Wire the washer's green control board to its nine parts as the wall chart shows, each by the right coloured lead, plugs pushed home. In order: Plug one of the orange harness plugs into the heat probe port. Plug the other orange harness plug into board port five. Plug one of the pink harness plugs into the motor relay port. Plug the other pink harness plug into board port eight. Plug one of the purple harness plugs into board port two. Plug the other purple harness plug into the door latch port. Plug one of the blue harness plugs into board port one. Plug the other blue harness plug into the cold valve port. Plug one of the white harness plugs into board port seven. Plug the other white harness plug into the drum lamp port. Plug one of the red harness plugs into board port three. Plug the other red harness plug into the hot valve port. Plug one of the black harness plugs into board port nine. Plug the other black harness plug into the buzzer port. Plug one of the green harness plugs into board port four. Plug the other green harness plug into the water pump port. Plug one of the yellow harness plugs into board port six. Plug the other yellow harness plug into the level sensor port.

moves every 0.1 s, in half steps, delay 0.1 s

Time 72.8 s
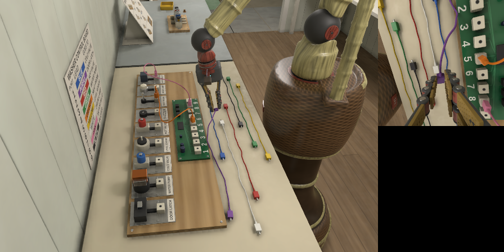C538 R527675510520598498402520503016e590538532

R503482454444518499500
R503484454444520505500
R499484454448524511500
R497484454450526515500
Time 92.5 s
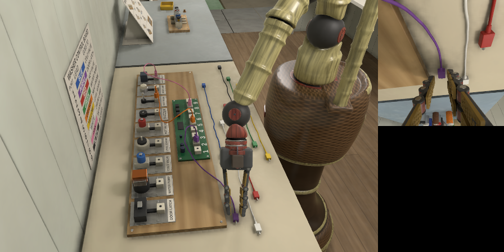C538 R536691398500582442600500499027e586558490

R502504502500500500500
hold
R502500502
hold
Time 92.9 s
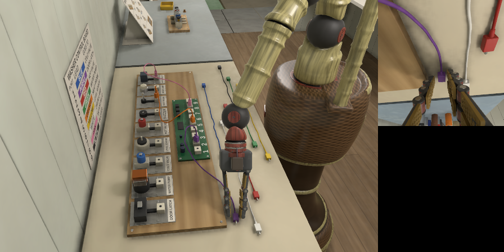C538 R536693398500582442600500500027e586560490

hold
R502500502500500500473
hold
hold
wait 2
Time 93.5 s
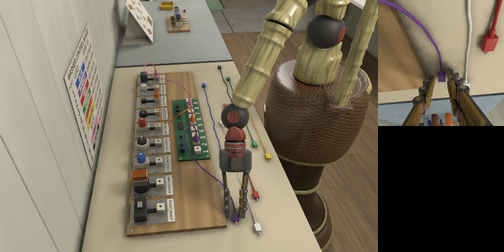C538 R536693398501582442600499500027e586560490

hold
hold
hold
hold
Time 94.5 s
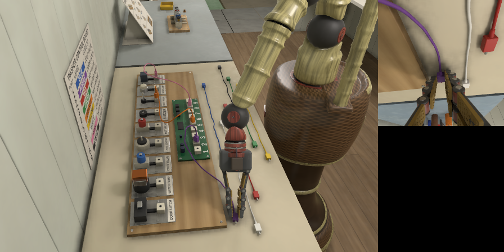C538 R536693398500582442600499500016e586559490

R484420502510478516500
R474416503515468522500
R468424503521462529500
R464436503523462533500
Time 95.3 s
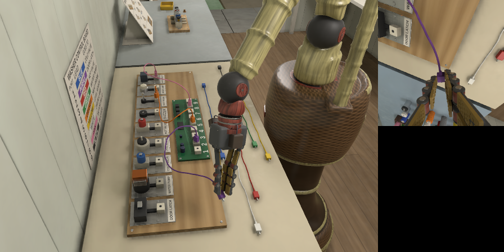C538 R524667399490592462585528545016e587540488

R456472503531468541500
R456478503531470541500
R456480503531470541500
R458484505529468541500
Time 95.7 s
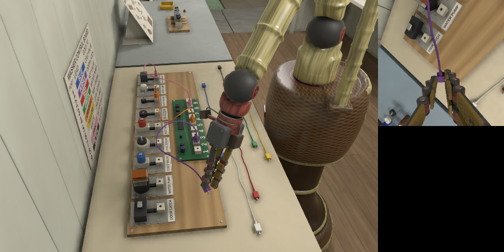C538 R516662400474593476565536567016e588538484

R458488503529468543500
R456494505529470543500
R456496503529468541500
R458500503529466541500
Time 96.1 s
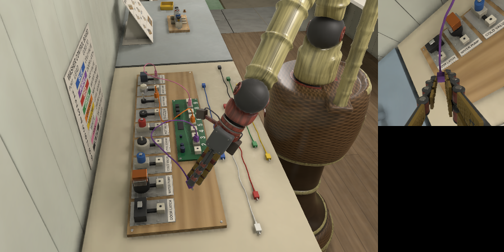C538 R505660400449585488533533589016e590542480

R458504503529466541500
R462510503527464539500
R464518501525462537500
R468534501521462533500
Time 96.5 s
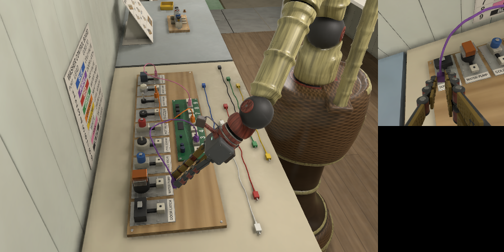C538 R495661400430571489502517598016e591550479

R472548501519466527500
R478554503514476518500
R482554504506488510500
R490540504502494504500
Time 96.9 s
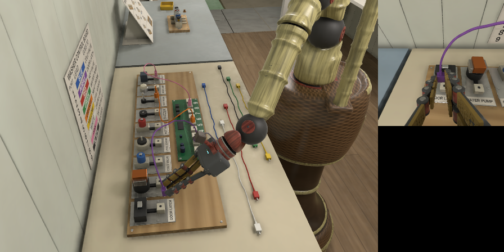C538 R489669400422560481479502598016e589561479

R496526504
R500508504
hold
R502496502
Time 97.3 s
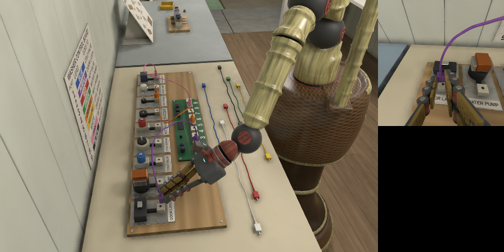C538 R487678400421558479475500597016e587567478

hold
hold
hold
hold
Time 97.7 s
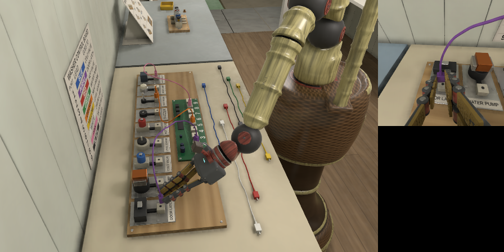C538 R487678400421558479475500597016e587567478

hold
R500496502
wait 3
R502496504
R500500504
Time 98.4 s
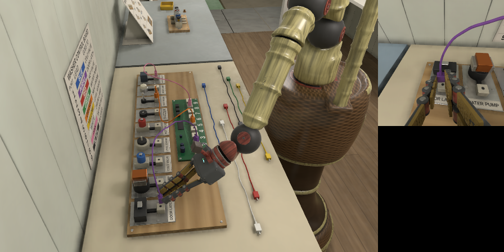C538 R486678400421558479475500597016e587567478

R498504504
R498508504500500502500
R500508504
R502508504
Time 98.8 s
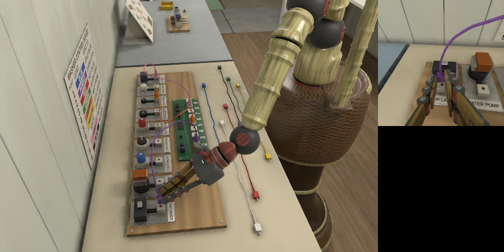C538 R486679401421558479475500597016e586568478

R500506504
R502506504
R502506502
R504506502
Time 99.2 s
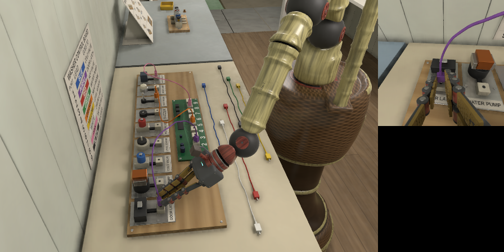C538 R485682401421557479475500597016e586570477

R504508504
R504510504
R504514506
R504516506
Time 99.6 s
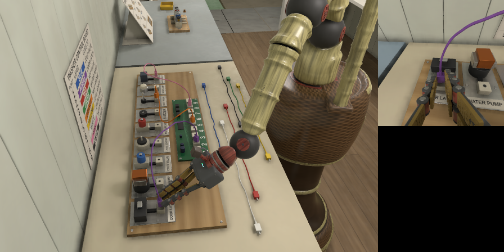C538 R485683401420556479475500597016e586572477

R504518506
R504522506
hold
Re496514498
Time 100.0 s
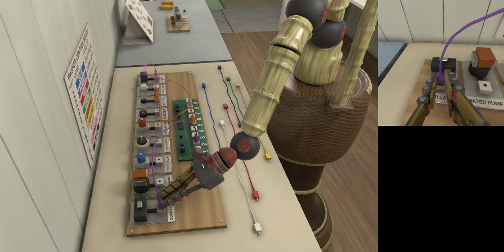C538 R486684401420556479475500597016e586573477

R502508506
R502504506
R502500504
R502498504
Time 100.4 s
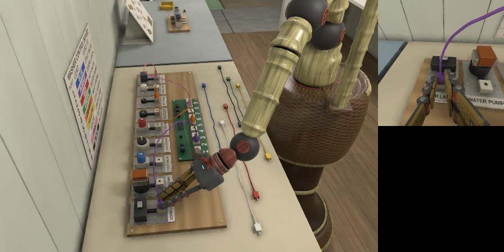C538 R485685401420556479475500597016e586574477

hold
hold
R504494502500500500500
hold
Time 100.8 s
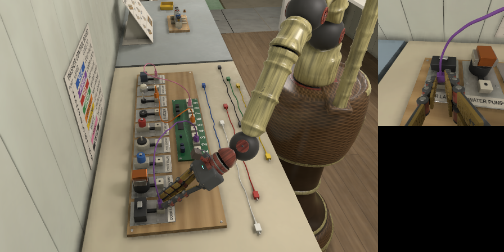C538 R485685401420557479475500597016e586573477

hold
hold
R502494502500500500511
hold
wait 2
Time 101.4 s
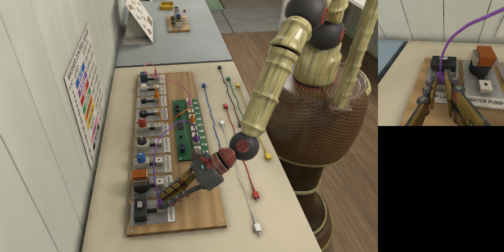C538 R485685401420557479475500597016e586573477

hold
hold
hold
hold
R514488506
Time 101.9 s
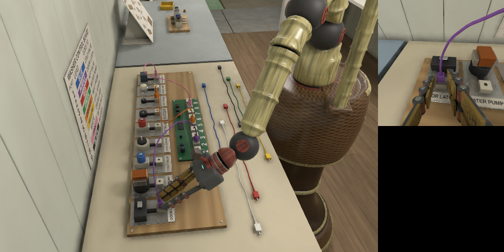C538 R485684401420557479475500597027e586573477

R526474511500502498500
R536446513498504498500
R542420513498508498500
R542396517498512496500
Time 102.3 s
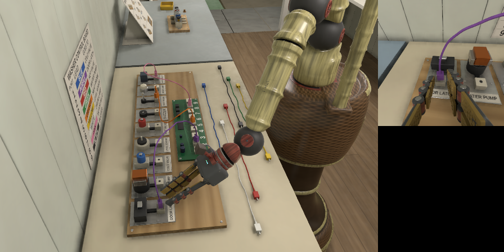C538 R490679403421558480476501597027e589568480

R538384519496518494500
R531380525494524492500
R527382531494528488500
R527386541492536482500
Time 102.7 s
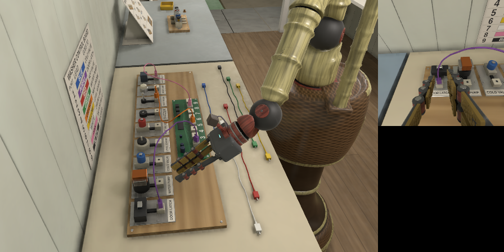C538 R497660406421559485485504599027e597550485

R533396549489544476500e515436520
R541418559485552468500
R546442567483556460500
R548468573479556453500
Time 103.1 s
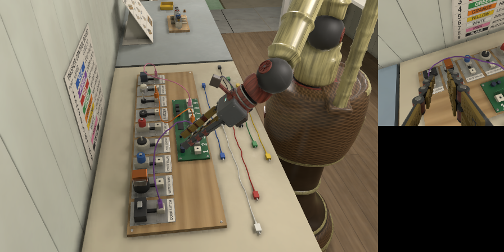C538 R504636417431572503519514597027e601534492

R548490577473552449500
R546506581469550447500
R544518581465546447500
R544528579461544449500
